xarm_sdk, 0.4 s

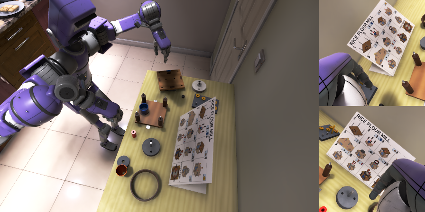R 458 -215 1163, -1 0 -100, 94 34 -1, 18, tips 15 24 124, 15 70 125, 6 43 74, -10 40 66. L 459 215 1164, 0 0 -100, -92 40 0, 38, tips 15 -10 124, 15 -83 126, 6 -44 74, -10 -40 66. Base. Camera 781 -441 1786, -24 49 -83, 89 46 1
right.set_servo_cartesian([457.8, -215.0, 1163.4, -179.6, 0.0, 109.6])
right.set_gripper_position(157)
right.move_thumb(15.0, 23.8, 123.9)
right.move_index(15.1, 70.0, 125.4)
right.move_middle(6.3, 43.1, 74.0)
right.move_ring(-9.9, 40.0, 65.6)
left.set_servo_cartesian([459.4, 214.7, 1163.5, 179.7, 0.0, -113.4])
left.set_gripper_position(336)
left.move_thumb(14.8, -10.3, 124.3)
left.move_index(15.0, -82.9, 125.5)
left.move_middle(6.4, -43.8, 74.1)
left.move_ring(-9.8, -40.3, 65.9)
base.move(0.0, 0.0, 0.0)

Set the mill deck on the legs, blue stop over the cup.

right.set_servo_cartesian([457.8, -214.7, 1163.5, -179.6, 0.0, 109.6])
right.set_gripper_position(155)
right.move_thumb(15.2, 24.1, 123.9)
right.move_index(15.0, 69.6, 125.4)
right.move_middle(6.2, 43.4, 74.0)
right.move_ring(-9.9, 40.1, 65.2)
left.set_servo_cartesian([459.4, 215.0, 1163.4, 179.8, 0.0, -113.3])
left.set_gripper_position(335)
left.move_thumb(14.7, -11.0, 124.3)
left.move_index(15.0, -82.6, 125.6)
left.move_middle(6.4, -43.8, 74.2)
left.move_ring(-9.8, -40.2, 65.1)
base.move(0.1, -0.8, 10.9)
